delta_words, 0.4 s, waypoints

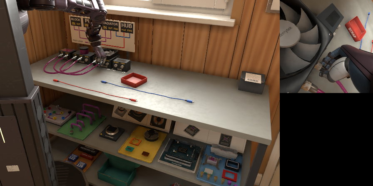R -247 552 1398, -34 94 9, 82 34 -46, 8, tips 12 28 104, 21 48 105, 5 49 106, -8 36 47, -18 35 43. Base. Camera 592, 1 48 88, 100 -2 0

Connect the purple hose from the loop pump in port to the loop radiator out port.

R left 1 ccw 1 open 26t501486500i499515500m500514499r500498508l500499505 B500500500
